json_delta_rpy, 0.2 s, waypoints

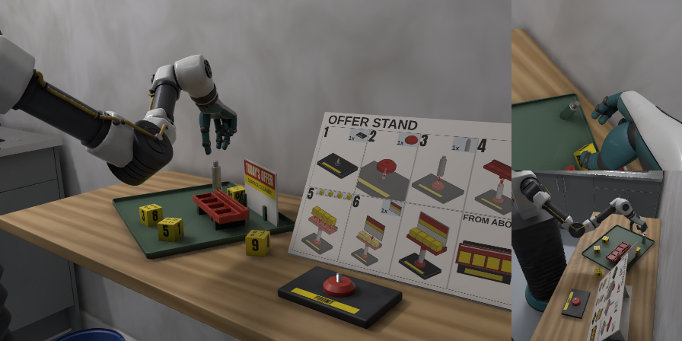R 530 -542 151, 0 1 -100, 86 -50 -1, 51, tips 15 13 124, 24 80 125, 6 79 125, -10 40 66, -21 39 59. Base. Camera -812 -564 424, 97 -6 -25, -7 -100 -4

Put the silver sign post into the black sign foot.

{"arm": {"position": {"x": 56.0, "y": 1.9, "z": -18.0}, "rotation": {"roll": -0.7, "pitch": -0.2, "yaw": 0.5}, "grip": 0.46, "thumb": {"thumb_x": 0.0, "thumb_y": 4.1, "thumb_z": 0.0}, "index": {"index_x": 0.0, "index_y": -4.4, "index_z": 0.0}, "middle": {"middle_x": 0.0, "middle_y": -4.0, "middle_z": 0.0}, "ring": {"ring_x": -0.4, "ring_y": 0.1, "ring_z": -0.1}, "little": {"little_x": 0.2, "little_y": 0.2, "little_z": 0.1}}}
